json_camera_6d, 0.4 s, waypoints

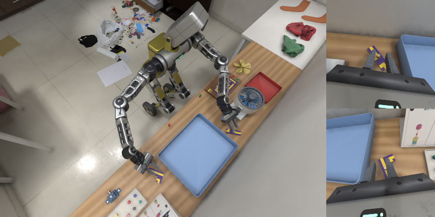R -46 365 938, 65 63 43, -52 78 -36, 28. L 483 128 1075, 47 86 22, -82 51 -24, 29. Base. Camera 1090, 1 -41 -91
{"right": {"position": [-0.046, 0.365, 0.938], "rotation": [0.560, -0.012, -0.828, -0.517, 0.776, -0.361], "gripper": 0.028}, "left": {"position": [0.483, 0.128, 1.075], "rotation": [0.317, 0.068, -0.946, -0.825, 0.512, -0.240], "gripper": 0.029}, "base": [0.000, 0.000, 0.000]}

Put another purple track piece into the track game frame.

{"right": {"position": [-0.059, 0.374, 0.956], "rotation": [0.561, -0.010, -0.828, -0.516, 0.777, -0.360], "gripper": 0.028}, "left": {"position": [0.483, 0.129, 1.075], "rotation": [0.317, 0.068, -0.946, -0.825, 0.512, -0.240], "gripper": 0.029}, "base": [0.000, 0.000, 0.000]}
